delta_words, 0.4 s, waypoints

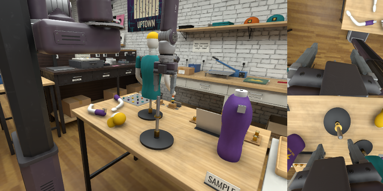R 95 180 663, -1 100 -1, -86 -1 51, 68. L -544 -24 1094, 0 100 0, 70 0 -72, 94. Base. Camera 441, 0 30 95, 100 -2 0

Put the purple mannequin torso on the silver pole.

R right 84 up 5 away 3 ccw 24 L right 1
